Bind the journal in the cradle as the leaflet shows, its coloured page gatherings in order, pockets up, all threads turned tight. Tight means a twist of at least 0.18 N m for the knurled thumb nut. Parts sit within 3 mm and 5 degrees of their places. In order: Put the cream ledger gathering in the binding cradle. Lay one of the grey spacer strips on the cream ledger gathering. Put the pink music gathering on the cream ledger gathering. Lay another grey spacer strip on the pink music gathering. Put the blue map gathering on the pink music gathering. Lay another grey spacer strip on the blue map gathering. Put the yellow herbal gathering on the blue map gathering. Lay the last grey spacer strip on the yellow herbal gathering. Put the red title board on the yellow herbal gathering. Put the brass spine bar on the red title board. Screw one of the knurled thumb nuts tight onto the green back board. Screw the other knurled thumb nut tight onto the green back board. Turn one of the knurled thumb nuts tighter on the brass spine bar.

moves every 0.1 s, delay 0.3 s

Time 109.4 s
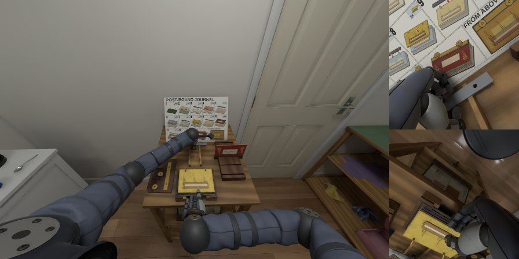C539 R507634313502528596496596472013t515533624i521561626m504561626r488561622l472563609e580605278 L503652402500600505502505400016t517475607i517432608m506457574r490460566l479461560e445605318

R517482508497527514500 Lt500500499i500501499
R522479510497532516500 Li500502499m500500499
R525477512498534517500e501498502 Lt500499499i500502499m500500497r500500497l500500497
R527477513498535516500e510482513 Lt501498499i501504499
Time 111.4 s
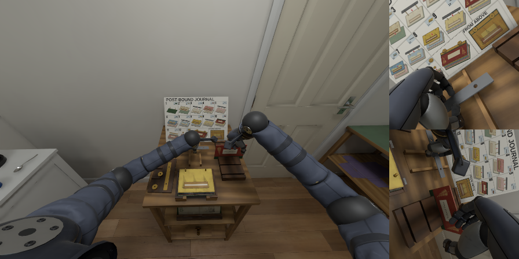C539 R554609354535594498458518589029t515524624i521569626m504569626r488570622l472571609e599588280 L503639380500600506502506400008t518470606i518438608m507457567r490459559l479459554e434608314

R507500509503512510500 L501493461
R503500505502506505500 L501496465e496505493
L501498470e497503495
L501499479
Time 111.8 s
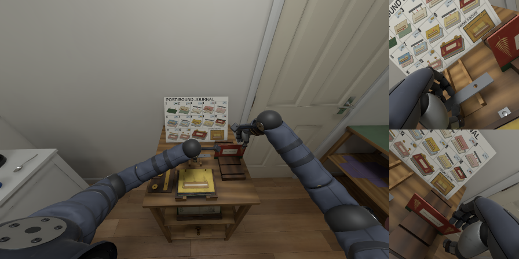C539 R560609363504600499493502600029t515524624i521569626m504569626r488570622l472571609e599593277 L504635362500600505502505400008t518470606i518438608m507457567r490459559l479459554e431611309

L501500487
L501500494
L500500498
hold
